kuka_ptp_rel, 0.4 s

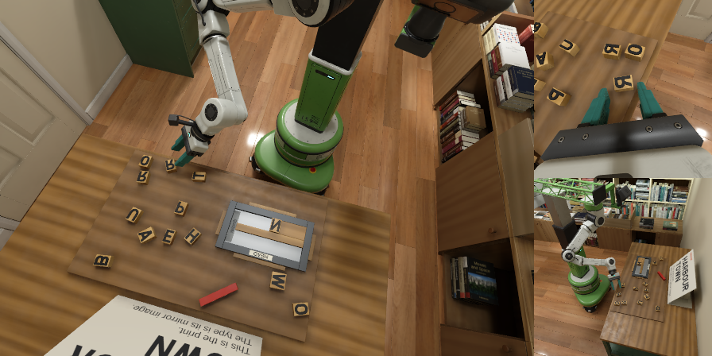R joints 104 70 -147 128 -13 -73 -73, 638 -255 77, 52 -47 -71, -67 -74 0, 50. Torso joints 574. Base. Camera 862 155 794, -38 -16 -91, -49 87 6

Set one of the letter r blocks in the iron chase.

PTP_REL {A1 -1.79, A2 -0.80, A3 2.02, A4 -4.26, A5 1.68, A6 2.40, A7 0.29}
GRIP(56.8)
